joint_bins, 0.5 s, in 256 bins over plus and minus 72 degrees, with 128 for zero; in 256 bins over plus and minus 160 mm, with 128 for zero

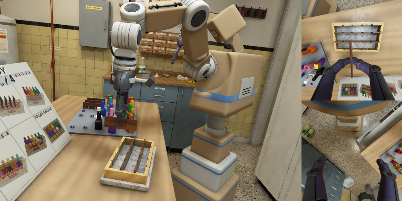R joints 162 -20 -115 72 -50 77 107, 279 50 1140, 0 0 -100, 0 100 0, 126, tips 0 -74 146, 0 74 147. L joints 24 139 -77 79 -51 54 4, 4 716 1002, 4 -4 -100, -62 78 -5, 0, tips 0 6 145, 0 -8 146. Torso joints 436. Base. Camera -418 1071 1223, 64 -72 -27, -73 -68 10

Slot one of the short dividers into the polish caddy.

128 128 128 128 128 128 128 255 128 128 128 128 128 128 139 116 99 107 138 134 111 0 128 128 128 128 128 128 128 128 128 128
